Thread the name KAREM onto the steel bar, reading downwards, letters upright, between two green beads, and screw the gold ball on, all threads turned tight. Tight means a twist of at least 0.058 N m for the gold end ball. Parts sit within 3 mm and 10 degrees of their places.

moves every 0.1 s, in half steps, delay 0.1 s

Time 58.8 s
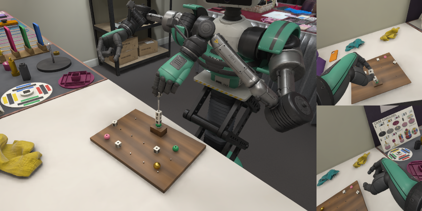C535 R455586451505557418400500493018t515524624i515570625m507543575r490540566l479539560e478575576 L500594406473594521561500579003t515465624i516438625m507455562r490458556l478458551e591597383

L503504499502488501500
L502508501
L502510501
L500512500499500497500
L500512500
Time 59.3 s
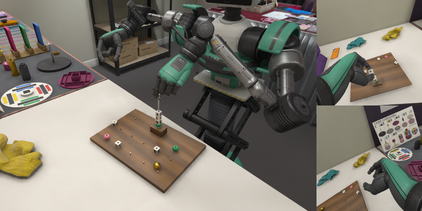C535 R455586451505557418400500494018t515524624i515570625m507543575r490540566l479539560e478575576 L500596406471594520557500582003t515465624i516438625m507455562r490458556l478458551e591598383

L500508500500500500500
hold
hold
hold
L500512500
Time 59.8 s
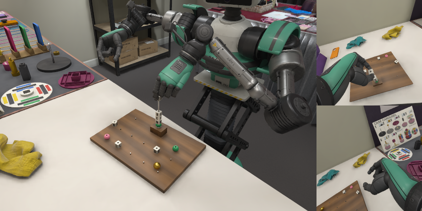C535 R455586451505557418400500493018t515524624i515570625m507543575r490540566l479539560e478575576 L500597406472594520557500582003t515465624i516438625m507455562r490458556l478458551e592599383

L500528500
L500540500
L500542500
L502538501
L500528500t501493498i501508498r500499500
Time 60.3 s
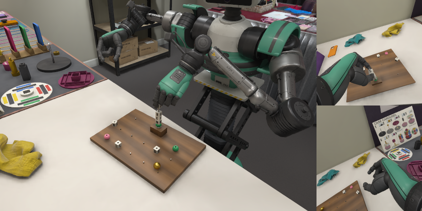C535 R455586451505557418400500493018t515524624i515570625m507543575r490540566l479539560e478575576 L500606406472594520557500582003t515465624i516438625m507455562r490458556l478458551e594602384

L500516500t500498499i500503499
L500506500t500501500i500499500r500501500
Lt500501500r500501500
Lt500501500i500498500
Lt500502500i500498500
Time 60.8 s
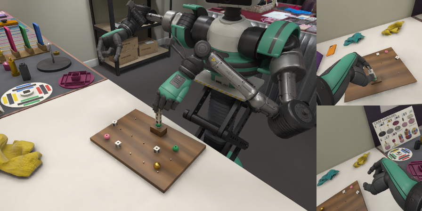C535 R455586451505557418400500494018t515524624i515570625m507543575r490540566l479539560e478575576 L500609406472594520557500582006t515467624i516437625m507455562r490458556l478459551e596604384

Lt500507500i500494500m500501502r500500501l500501501
Lt500508500m500501506r500502503l500501503
Lr500501506
Li499499500m500500506l501501506
L506494496m500500506r500500503l500500504
